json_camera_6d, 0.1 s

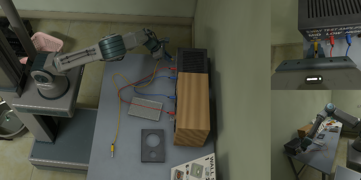R 188 -175 1712, 64 43 63, -9 86 -50, 13. Camera 2252, -3 -50 -86
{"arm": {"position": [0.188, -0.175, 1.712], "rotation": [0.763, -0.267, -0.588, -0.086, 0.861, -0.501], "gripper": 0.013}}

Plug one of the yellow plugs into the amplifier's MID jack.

{"arm": {"position": [0.198, -0.175, 1.711], "rotation": [0.759, -0.268, -0.593, -0.086, 0.862, -0.500], "gripper": 0.000}}
